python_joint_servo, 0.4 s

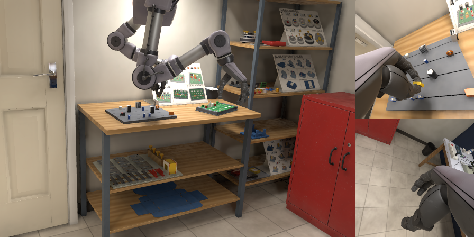R joints -15 3 140 0 -100 0, 313 -288 283, -21 -5 -98, 98 0 -21, 60, tips 15 9 125, 24 84 126, 5 84 125, -14 85 122, -36 84 110. L joints -51 2 123 -19 -103 147, 8 364 141, 0 1 -100, 82 -58 -1, 0, tips 13 -41 124, 21 -54 125, 5 -44 63, -12 -43 56, -28 -40 51. Torso joints 659. Base. Camera 102 -1605 564, 1 96 -27, 100 0 6
right.servo_j([-0.261, 0.050, 2.442, -0.006, -1.745, 0.000])
right.gripper.move(0.060)
right.move_thumb(0.015, 0.009, 0.125)
right.move_index(0.024, 0.084, 0.126)
right.move_middle(0.005, 0.084, 0.125)
right.move_ring(-0.014, 0.085, 0.122)
right.move_little(-0.036, 0.084, 0.110)
left.servo_j([-0.888, 0.042, 2.139, -0.335, -1.798, 2.568])
left.gripper.move(0.000)
left.move_thumb(0.013, -0.041, 0.124)
left.move_index(0.021, -0.054, 0.125)
left.move_middle(0.005, -0.044, 0.063)
left.move_ring(-0.012, -0.043, 0.056)
left.move_little(-0.028, -0.040, 0.051)
torso.move(0.659)
base.move(0.000, 0.000, 0.000)

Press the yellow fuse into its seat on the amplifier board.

right.servo_j([-0.259, 0.037, 2.441, -0.014, -1.745, -0.009])
right.move_ring(-0.015, 0.086, 0.122)
left.servo_j([-0.889, 0.048, 2.140, -0.330, -1.799, 2.571])
left.move_thumb(0.019, -0.059, 0.116)
left.move_index(0.020, -0.036, 0.116)
left.move_middle(0.005, -0.045, 0.063)
left.move_little(-0.028, -0.041, 0.051)
base.move(0.008, 0.049, 0.062)
